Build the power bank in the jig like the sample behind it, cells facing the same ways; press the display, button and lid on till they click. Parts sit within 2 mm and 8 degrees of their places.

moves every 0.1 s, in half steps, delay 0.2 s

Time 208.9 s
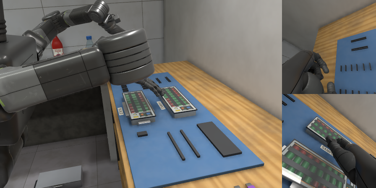C524 R490587435499600503598500520027t561599579i524636605m504646611r483637605l460615592e491526354 L476561508500600500425500434011t518472606i517434608m506457574r490460566l478461560e390524532

Rt471463492m503465454r506454447l513445461
Rt482477493i501484496l508481463
Rt490489495m500499492
Rt496498498i500498500m500500497r500500497l502501494
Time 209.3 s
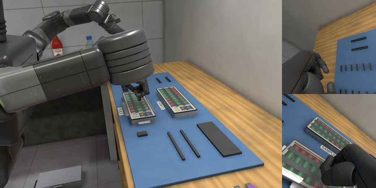C524 R490587435499600503598500520000t531556586i516553626m506545582r490541579l474540577e491526354 L476561508500600500425500434011t518472606i517434608m506457574r490460566l478461560e390524532

R497496497t498498498i500499500l501500498
R497496494499500499500
R497496492496498499500t499499499
R497496492493498499500
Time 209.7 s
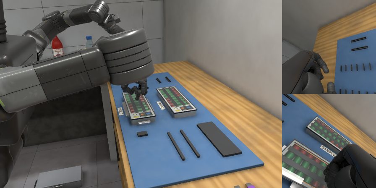C524 R490587435499600503598500520000t522545581i517549625m506544574r490540567l478539560e491526354 L476561508500600500425500434011t518472606i517434608m506457574r490460566l478461560e390524532

R498496493
hold
hold
hold
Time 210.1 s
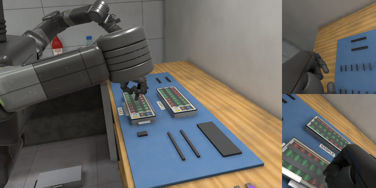C524 R490587434500600500598500521000t521545580i517548625m506544574r490540567l478539560e490525354 L476561508500600500425500434011t518472606i517434608m506457574r490460566l478461560e390524532

hold
R499504499
R499512499
R499516499
R499514499
R499512499
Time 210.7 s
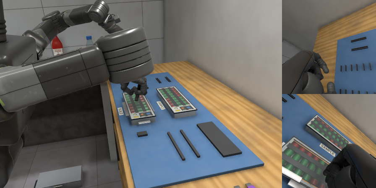C524 R490588434500600500598500521000t521545580i517548625m506544574r490540567l478539560e490526354 L476561508500600500425500434011t518472606i517434608m506457574r490460566l478461560e390524532

R496518499
R496522499i500502501
R494524497
R494526497i499504501
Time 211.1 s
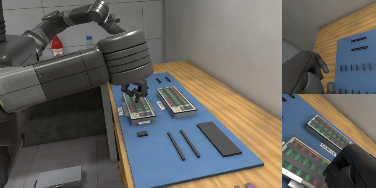C524 R490589434501600501598499521000t521544580i518546624m506544574r490540567l478539560e491527354 L475561508500600500425500434011t518472606i517434608m506457574r490460566l478461560e390524532

hold
Ri499504501
Ri499507502
R493524499i498508503
